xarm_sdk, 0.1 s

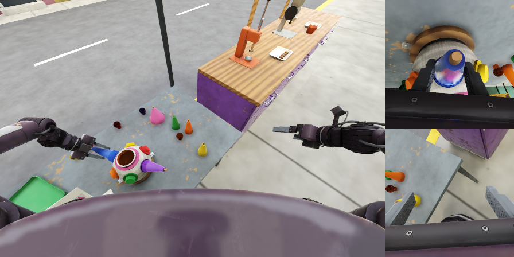R 398 -398 1090, 54 26 -80, -10 -92 -37, 110. L 380 467 917, 0 -57 -82, 91 -34 24, 44. Base. Head 0 57. Camera 123 3 1560, 54 0 -84, 0 -100 0
right.set_servo_cartesian([397.9, -398.3, 1089.8, -155.2, -28.2, -18.6])
right.set_gripper_position(850)
left.set_servo_cartesian([380.0, 466.6, 917.2, 163.7, 31.1, 60.6])
left.set_gripper_position(340)
base.move(0.0, 0.0, 0.0)
head.move(-0.1, 57.4)

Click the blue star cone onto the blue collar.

right.set_servo_cartesian([397.9, -399.5, 1089.6, -155.1, -28.2, -18.7])
left.set_servo_cartesian([380.1, 468.1, 916.4, 164.1, 31.5, 60.2])
left.set_gripper_position(311)
base.move(-0.1, -0.1, 0.0)
